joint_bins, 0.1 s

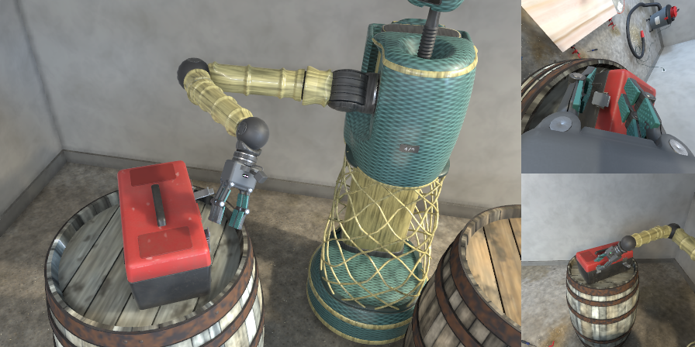R joints 133 86 57 128 60 69 9, 677 -487 1063, 70 -15 -70, 39 -75 54, 50. Torso joints 595. Camera 1505 -243 1894, -77 -15 -62, -20 98 1

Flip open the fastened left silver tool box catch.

127 130 127 127 126 126 126 114 128
